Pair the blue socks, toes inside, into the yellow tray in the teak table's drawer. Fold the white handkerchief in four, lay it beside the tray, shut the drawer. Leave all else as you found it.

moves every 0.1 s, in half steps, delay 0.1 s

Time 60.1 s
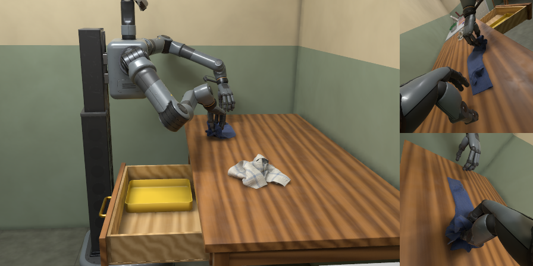C516 R520625710499600498564503577000t516537624i524552625m506553625r487547621e480585606 L532619784501600497464503593060t517492624i527415625m506415625r484415621e448536822

R531466547488474512500
R533478549486474512500
R533494549486476512500
R535510552488478514500
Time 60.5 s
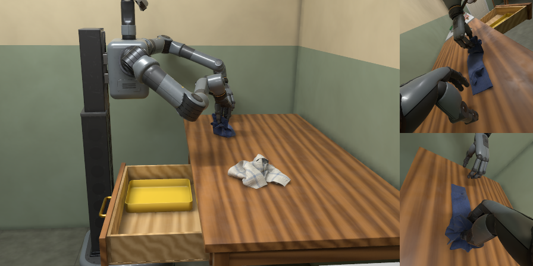C516 R527621721491599486546516587000t516537623i524552625m506553625r487547621e494579620 L533619784501600497464503593060t517492624i527415625m506415625r484415621e448536822

R531522547488482512500
R526530540488488510500
R522534532491492509500
R517540523493498505500
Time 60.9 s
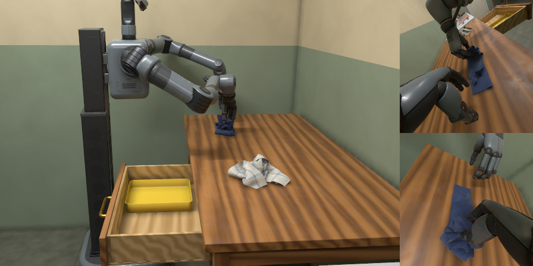C516 R533627730483596476535528589000t516537623i524552625m506552625r487547621e500576636 L533619784501600497464503593060t517492624i527415625m506415625r484415621e448536822

R512532516495500503500
R505514507498500502500
hold
hold
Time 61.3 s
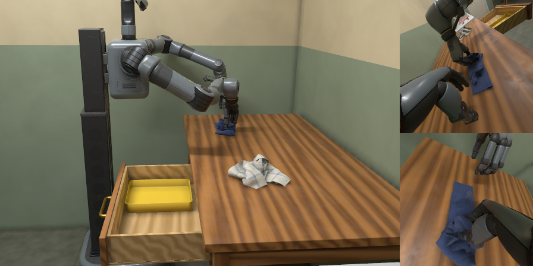C516 R534631732482595473534531589000t516537623i524552624m506552625r487547621e501576640 L532619784501600497464503593060t517492624i527415625m506415625r484415621e448536822

hold
R500502500
hold
hold
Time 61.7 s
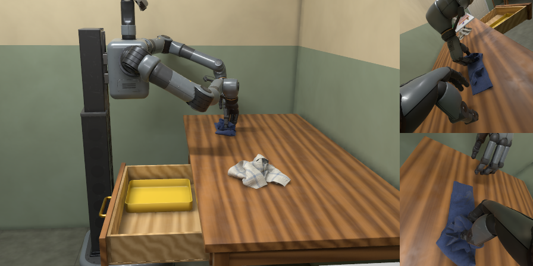C516 R534631732482595474534531589000t516537623i524552625m506552625r487547621e501577640 L532619784501600497464503593060t517492624i527415625m506415625r484415621e448536822

hold
L500500500
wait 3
R502496502t504527488i499486494m500494496r500503501
R503494505t502507496i500503499m500508499r499514502
R505492507t501482501i502519501m500521501r497532502
R505492507t501473501i502524501m500524501r497533500
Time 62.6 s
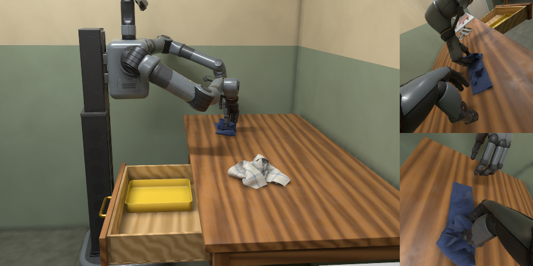C516 R535630733482595474534531589005t517537622i524557625m506560624r486560623e501576641 L532619784501600497464503593060t517492624i527415625m506415625r484415621e448536822

R503492507t501470501i502522500m500520500r498522499
R503488505502500498500t500485499i501516499m500513499r499507498
R500468500518500489500t500496499i501507499m500506499r500501499
R497448493534500479500r500500499e487508427
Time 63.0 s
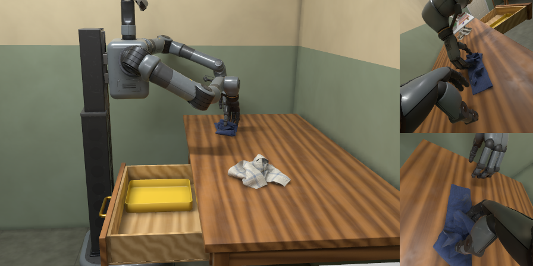C516 R535626734485597479535525590053t517511623i527581625m506581624r484581622e501576639 L533620785501600497464503593060t517492624i527415625m506415625r484415621e448536822

R499446478536498477500 L499500492500502500500
R502456462529496482500 L500502486500504500500
R509470439518494489500 L499506478500508500500
R517480418511492494500 L498510471500510500500
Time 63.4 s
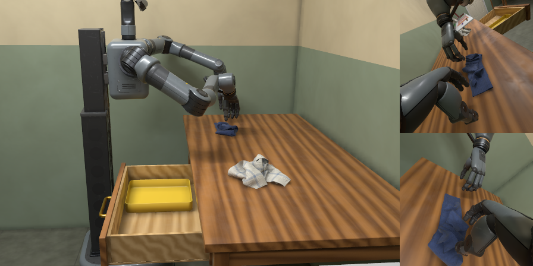C516 R536617729499600499535501594053t517512623i527581625m506582624r484581621e497577625 L532620782501600497466503594060t517492624i527415625m506415625r484415621e448537821

R518488406504488499500 L497512467500510500500
R519492400500488500500 L497512463500512500500
R522492396500488502500 L498514461500512500500
R522492394500488502500 L498514461500512498500
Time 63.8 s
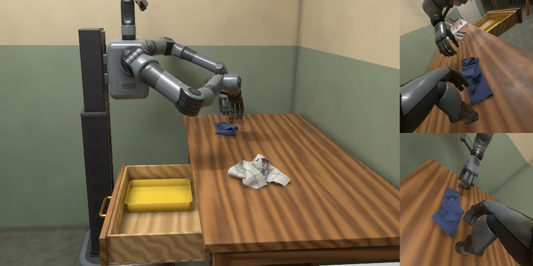C516 R541614704501600503526497596053t517512623i527581625m506582624r484581621e489571604 L532623774500600497476503597060t517492624i527415625m506415625r484415621e452539820

R522492396500488502500 L498512461500512498500
R522492396500488502500 L497512463500512500500e522502489
R522492396500490502500 L497512463500512500500e524502487
R523494400500490500500e475470466 L499510464500512500500e522510491
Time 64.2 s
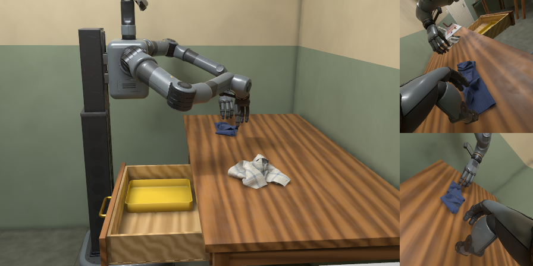C516 R546612684501600503519497598053t517512623i527581625m506582624r484582621e484565595 L532625766501600497484503599060t517492624i527415625m506415625r484415621e456540818

R513496439e485480481 L498506475
L499502494500502500500
R498502502
hold
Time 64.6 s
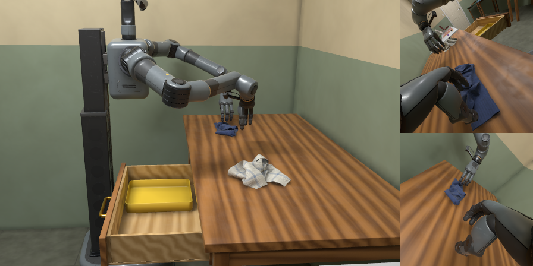C516 R548612673501600503515497599053t517512623i527581625m506582624r484581621e480561590 L531627762500600497489503599060t517492624i527415625m506415625r484415621e458542817

hold
hold
R498500498
R498500498 L500498500
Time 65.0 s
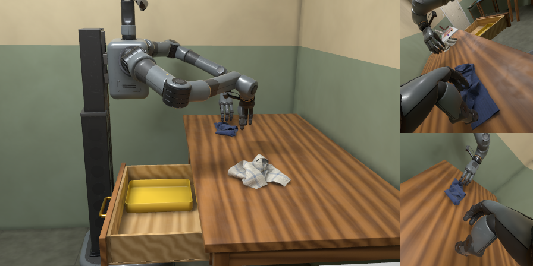C516 R548612673500600503515497599053t517512623i527581625m506582624r484581621e480561590 L531627762500600497489503599060t517492624i527415625m506415625r484415621e458542817

hold
L500498498
hold
hold
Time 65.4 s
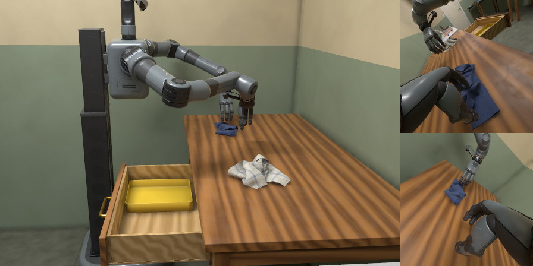C516 R548612673500600503515497599053t517512623i527581625m506582624r484581621e480561589 L531627762500600497489503599060t517492624i527415625m506415625r484415621e458542817

L498516498t500497500i500504500m500504500r500504500
L496534497
L496540497
L496536497t500497500
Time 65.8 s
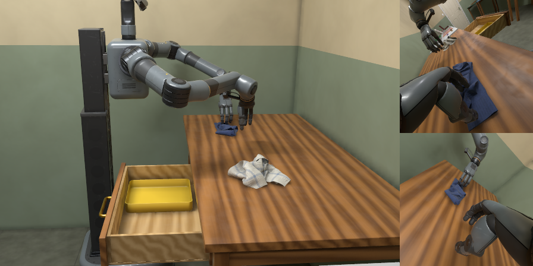C516 R548612673500600503515497599053t517512623i527581625m506582624r484581621e480561589 L531632762500600497489503599055t517490624i527419625m506419625r484418621e459545816

L498522500t500497500i500503500m500502500r501506500
Lt500500499i500500499m500501500r500501500
Lt500498500i500502500m500501500r500502500
L500502500t500499500i500499500m500499500r500497500
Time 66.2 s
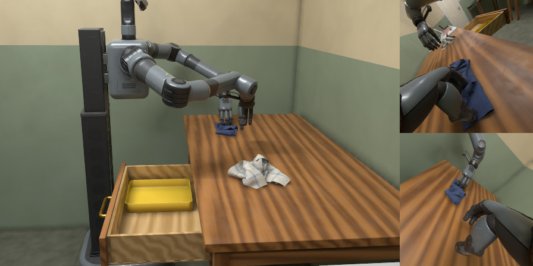C516 R548612673501600503515497599053t517512623i527581625m506582624r484581621e480561589 L531635762500600497489503599052t517488624i527420625m506420625r485421621e459546816

Lt500499500i500499500
hold
L500502500
L500508500
hold
L498508500
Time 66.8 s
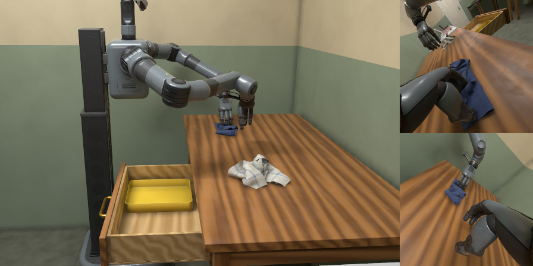C516 R548612673501600503515497599053t517512623i527581625m506582624r484581621e480561589 L531635762500600497489503599052t517488624i527419625m506419624r484419621e460546816

Li500499500
L500508500
hold
L500508498t500495500i500505500m500505500r500505500
L501506496
L501506494
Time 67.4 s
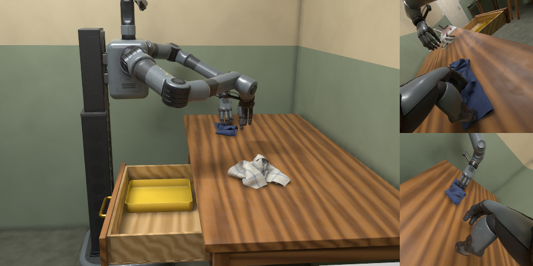C516 R548612673501600503515497599053t517512623i527581625m506582624r484581621e480561589 L531635761500600497489503599048t516486624i526422625m506422624r485422621e460547815

L501506496t500495500i500505500m500505500r500505500
L499506496i500505500m500505500r500505500
L499506494t500496500r500505500
Lt501495500i500505500m500505500r500505500
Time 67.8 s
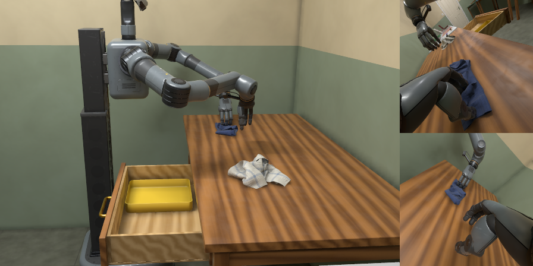C516 R548612673501600503515497599053t517512623i527581625m506582624r484581621e480561589 L531635760500600497489503599040t516483624i526427625m506427624r485428621e460547815

L500506498i500504500m500504500r500505500
L501506496t501495500i500504500m500504500r500505500
L499506496t500495500i500504500m500505500r500505500
L499506496t500495500i500504500r500505500
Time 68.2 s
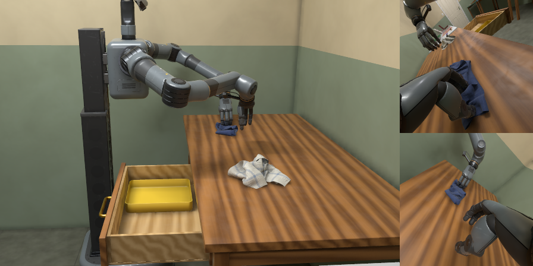C516 R548612673501600503515497599053t517512623i527581625m506582624r484581621e480561589 L531635759500600497489503599032t517479624i526431624m506431624r486434621e460547815

L501506496t500495500i500504500m500504500r500505500
L501506496t500494500i500504500m500505500r500505500
L501506496t500494500i500504500r500505500
L501506496t500494500i500504500m500504500r500505500
